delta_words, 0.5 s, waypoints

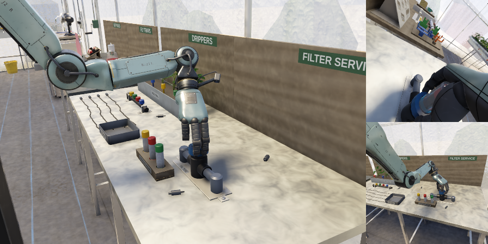R 26 397 867, -1 100 0, 8 0 -100, 50, tips 19 21 149, 31 89 150, 8 90 150, -14 49 72. Base. Camera 500, -2 35 94, 100 5 0

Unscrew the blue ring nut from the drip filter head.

R right 0 ccw 46 tipright 1 close 14t501518497i498491499m500491498r500502496 B500500500
